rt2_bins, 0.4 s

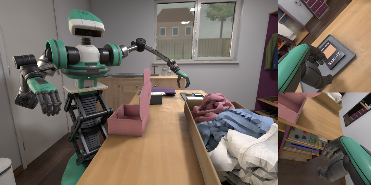R 460 -341 937, 3 -1 -100, 93 35 2, 36, tips 14 21 124, 21 72 125, 4 73 125, -12 73 122, -27 75 109. L 425 647 907, 0 -1 -100, -88 -47 0, 36, tips 15 -22 124, 21 -73 125, 4 -73 125, -13 -73 122, -28 -75 109. Base. Camera 1120 -455 1131, -73 65 -21, 66 75 -1

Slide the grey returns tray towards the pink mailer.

0 128 128 128 128 128 128 159 128 128 128 128 128 128 128 128 128 128 128 128 128 128 128 107 163 113 129 128 171 158 128 128 128 128 128 128 128 128 128 128 128 128 128 128 128 128 128 128
